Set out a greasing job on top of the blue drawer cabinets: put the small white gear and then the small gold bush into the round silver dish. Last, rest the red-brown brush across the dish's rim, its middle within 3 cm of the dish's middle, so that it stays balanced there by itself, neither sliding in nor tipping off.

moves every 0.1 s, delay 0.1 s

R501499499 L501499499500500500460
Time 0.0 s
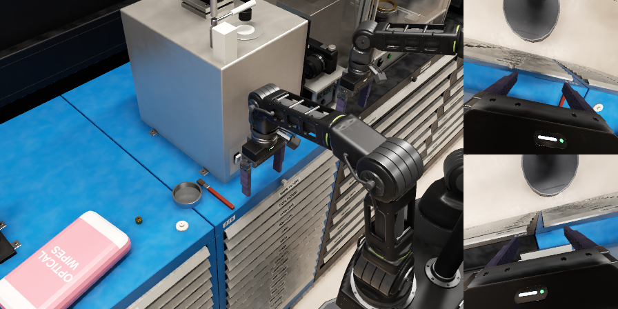C544 R584732531500600500428500431110e656654488 L512732462500600500428499431110e563651396

L495499496500500500460
L486500492501500501460
L476501486502500502500
L467500482503500503460
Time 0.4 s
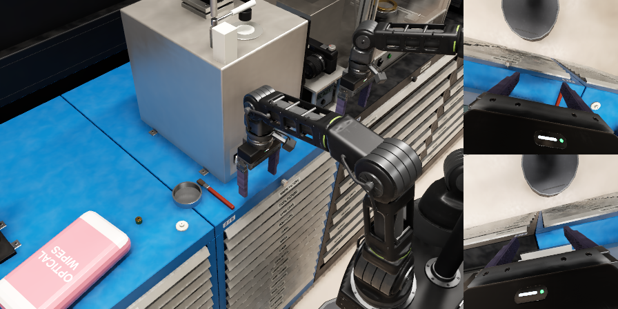C544 R584732531500600500428500431110e656654488 L507732460499600500427499431097e562651396

L462500479503500503460
L459501477503500503460
L458501477503500503460
L458500478503500503465
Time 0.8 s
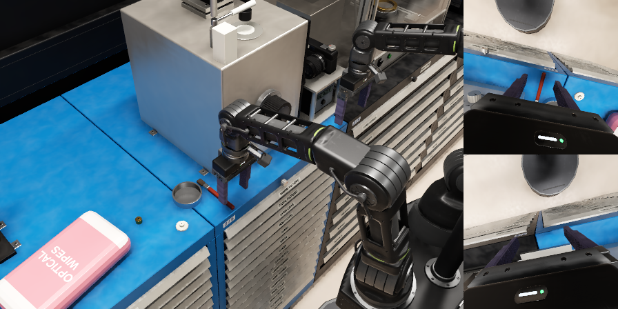C544 R584732531500600500428500431110e656654488 L490733451495600505427500431061e557652392

L458500478503499504500
L458500477503499504500
L460499478503500504500
L465500482503500504500
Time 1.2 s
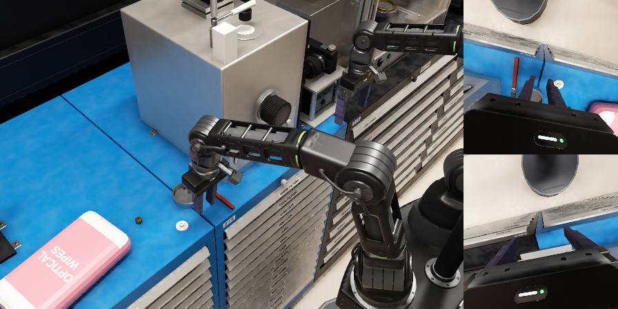C544 R584732531500600500428500431110e656654488 L471733441491599509428500431030e553654397

L473500486502500503500
L481499489502500502500
L489499493
hold
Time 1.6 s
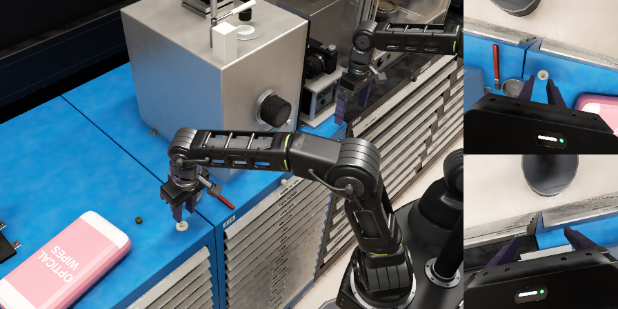C544 R584732531500600500428500431110e656654488 L460734436488599513428500431030e548655401

hold
hold
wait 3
L501498499
hold
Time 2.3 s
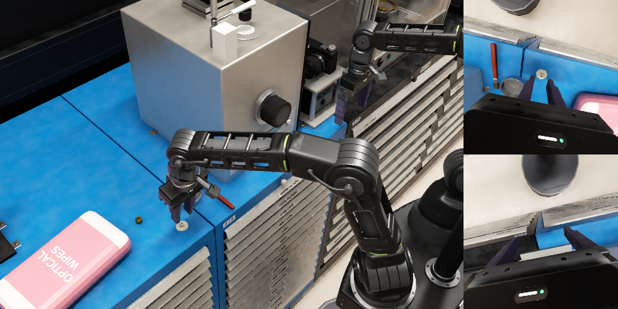C544 R584732531500600500428500431110e656654488 L460734436488598513428500431030e548656401

hold
L501501500
L499509501
L496517502
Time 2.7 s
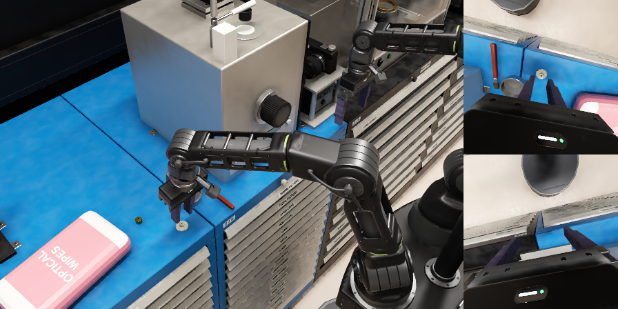C544 R584732531500600500428500431110e656654488 L460734436488598513428500431030e548656401

L497519502
L500516501
L501512499
L501508499e500501506
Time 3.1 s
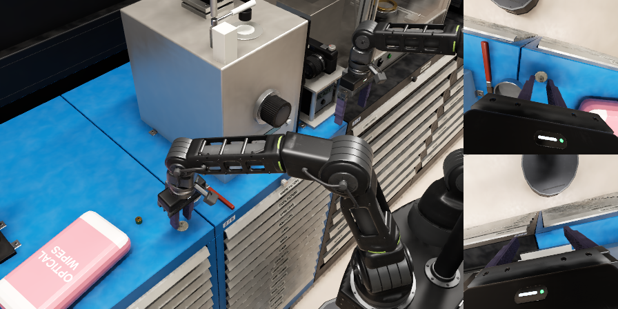C544 R584732531500600500428500431110e656654488 L458741437488599513428500431030e546657404

L501504500e500501505
hold
hold
hold
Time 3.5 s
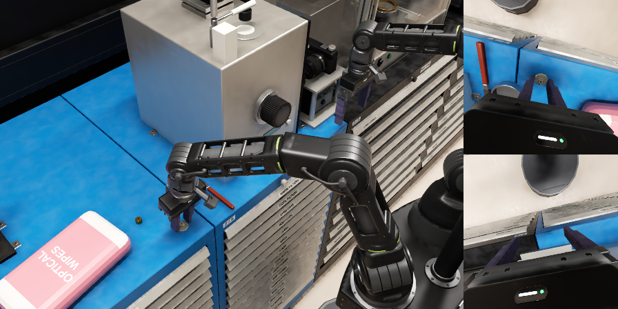C544 R584732531500600500428500431110e656654488 L458744437488598513428500431030e546657405

hold
L501499499500500500470
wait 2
L501499500
hold
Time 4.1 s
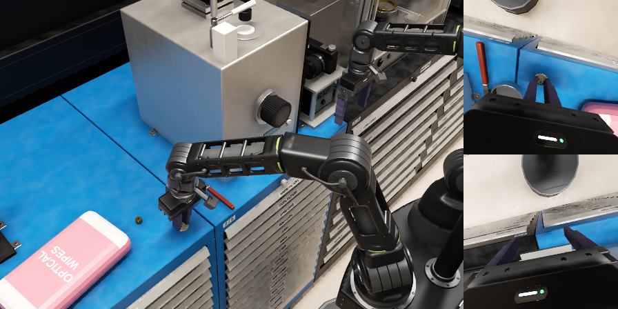C544 R584732531500600500428500431110e656654488 L458744436488598513428500431013e546657405

hold
L501494499
L501486499
L502479504
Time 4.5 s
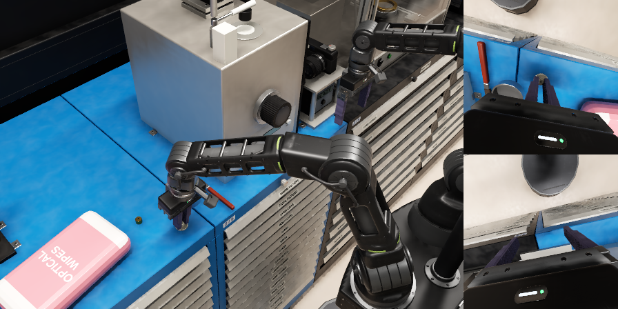C544 R584732531500600500428500431110e656654488 L458742436488598513428500431012e546657405

L503477512500498500500
L505481522500496500500
L507488533500493500500
L507494537500492500500
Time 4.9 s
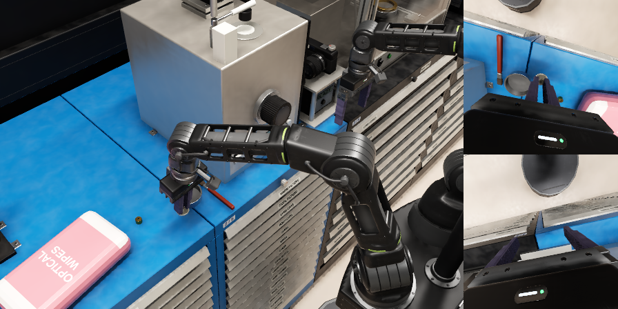C544 R584732531500600500428500431110e656654488 L459734444487598512431500428012e547657406

L507498534500492500500
L505499526500493500500
L504499518500495500500
L503499511
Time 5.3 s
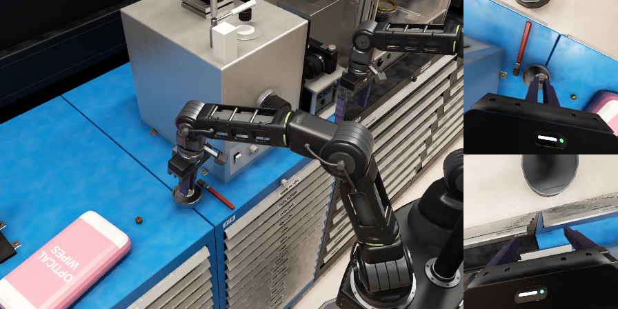C544 R584732531500600500428500431110e656654488 L462733457486599510440500420012e549658415

hold
L501500500501500500500
hold
hold
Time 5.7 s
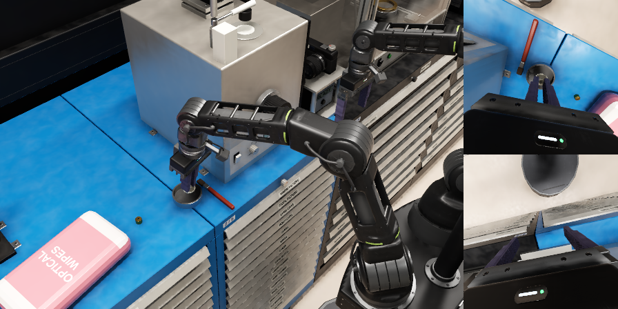C544 R584732531500600500428500431110e656654488 L462733459486598511441500419012e549659417

hold
L501508499e502501506
L502516499e502501506
L504517499
L504514498
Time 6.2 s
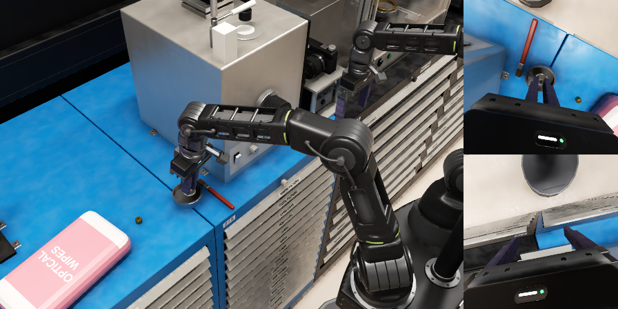C544 R584732531500600500428500431110e656654488 L463737459486598511441500419012e549659419

L503511497
L503509497
L502505498
hold
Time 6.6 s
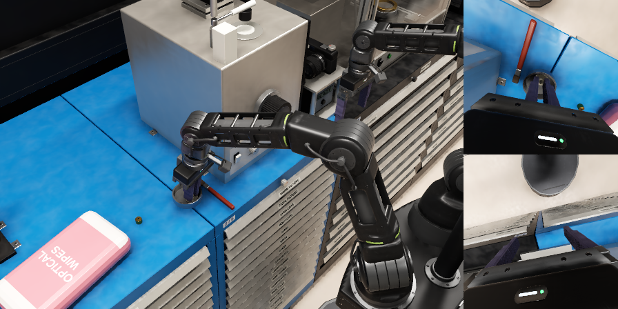C544 R584732531500600500428500431110e656654488 L464743459486598511441500419012e549659418

hold
L501499499500500500510
L501499499500500500506
hold
hold
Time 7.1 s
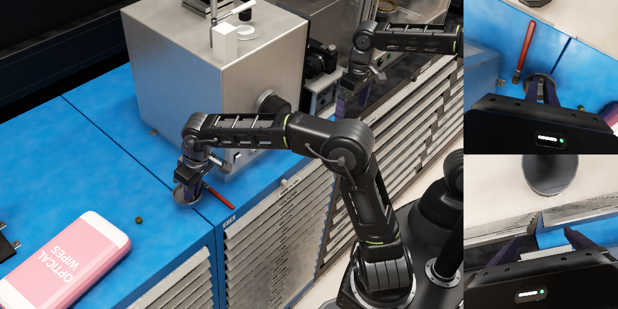C544 R584732531500600500428500431110e656654488 L464743459486598511441500419018e549659418

L501494500
L501485500
L496479496
L488479491500500501500
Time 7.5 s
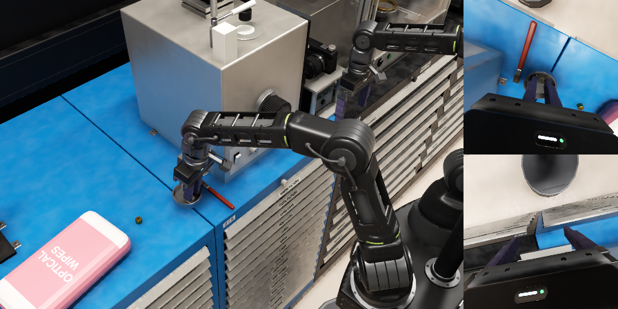C544 R584732531500600500428500431110e656654488 L464740459486598511441500419018e550658417

L477483485
L467490479501500502500
L461496475502500503500
L460498474502500503500
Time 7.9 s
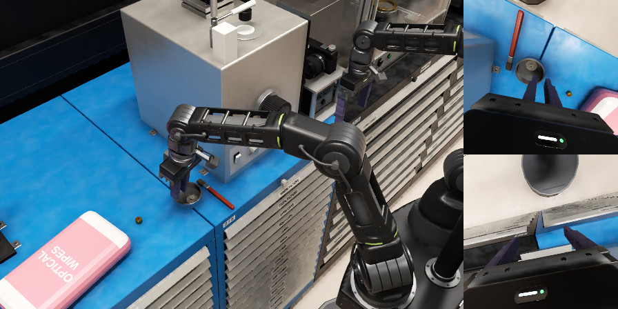C544 R584732531500600500428500431110e656654488 L454733453485598511441500419018e544660417

L463499476502500503500
L467499479502500503500
L474499483502500503500
L481499488
